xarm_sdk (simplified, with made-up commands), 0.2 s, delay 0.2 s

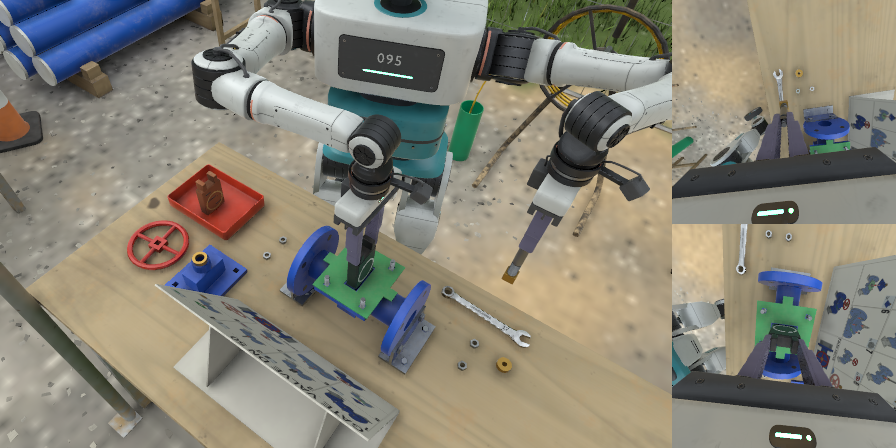R 458 26 234, 0 0 -100, 93 -38 0, 48. L 419 308 303, 0 0 -100, 93 -37 0, 11. Base. Camera 991 87 962, -61 -13 -78, -24 97 3
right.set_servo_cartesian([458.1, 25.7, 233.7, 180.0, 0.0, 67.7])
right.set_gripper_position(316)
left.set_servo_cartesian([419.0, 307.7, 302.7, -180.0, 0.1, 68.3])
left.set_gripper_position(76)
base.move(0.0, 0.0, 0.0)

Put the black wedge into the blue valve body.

right.set_servo_cartesian([457.2, 25.2, 190.0, 180.0, 0.0, 67.7])
right.set_gripper_position(249)
left.set_servo_cartesian([418.6, 307.6, 303.9, -180.0, 0.1, 68.3])
left.set_gripper_position(0)
base.move(-0.2, 0.0, 0.0)
